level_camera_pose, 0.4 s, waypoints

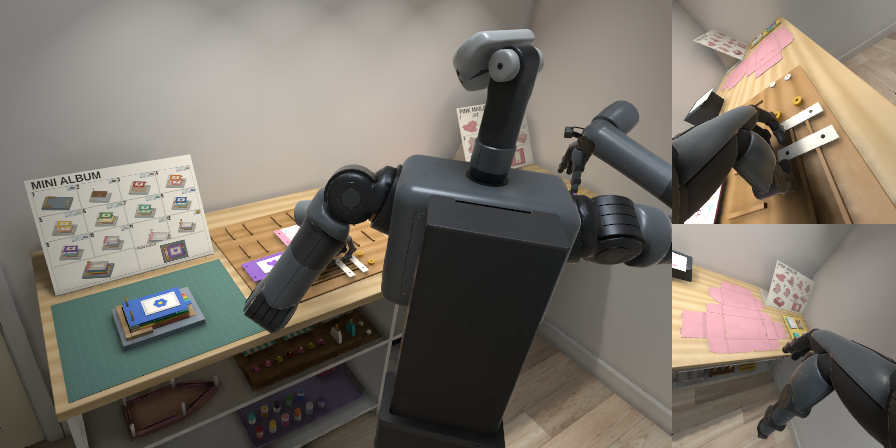R 653 509 1123, 0 100 0, 22 0 98, 96, tips 17 -13 122, 29 106 123, 6 107 125, -18 107 121. L 61 833 1137, 0 100 -1, -72 -1 -70, 12, tips 18 -27 107, 26 -66 109, 6 -44 75, -13 -40 67. Base. Camera 847, 4 52 85, 100 -7 0
R663627531500600500522500598096t500500500i500500500m500500500r500500500 L515708534500600499428499430012t500500500i500500500m500500500r500500500 B500500500

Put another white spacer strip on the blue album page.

L515708534500600499428499430004t500495501i500507500
